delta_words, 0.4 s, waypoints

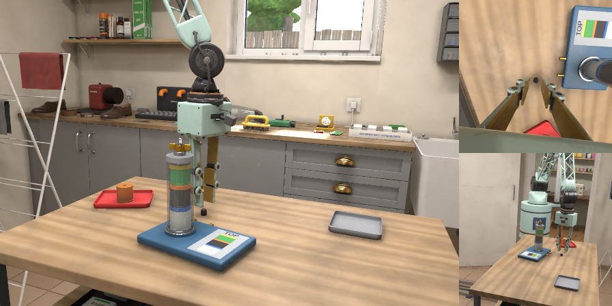R -59 316 936, -1 100 0, -60 -1 -80, 35. Base. Camera 1220, 1 21 98, 100 -3 0

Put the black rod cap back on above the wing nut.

R right 1 down 22 near 2 tipaway 0 B500500500
